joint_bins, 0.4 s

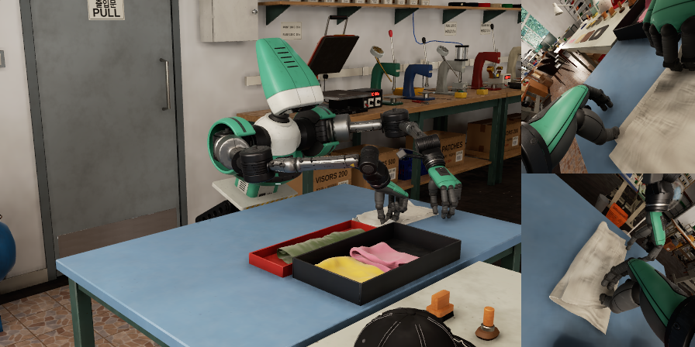R joints 109 27 -81 58 116 -77 -59, 662 -81 16, -1 0 -100, 4 100 0, 14, tips 15 33 124, 24 61 126, 7 62 125, -10 40 66, -22 39 60. L joints 120 34 -102 77 86 -46 23, 727 93 18, 8 -5 -100, -90 43 -10, 41, tips 15 -19 125, 24 -75 126, 6 -76 126, -10 -40 66, -21 -39 60. Torso joints 99. Base. Camera 1668 -1438 555, -73 64 -23, 66 75 -1

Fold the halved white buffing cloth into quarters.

127 132 130 127 128 125 124 37 128 128 128 128 128 127 127 128 128 128 128 128 128 128 128 128 128 128 128 128 128 128 115 128 128 128 128 128 128 128 128 128 128 128 128 128 128 128 128 128 128 128
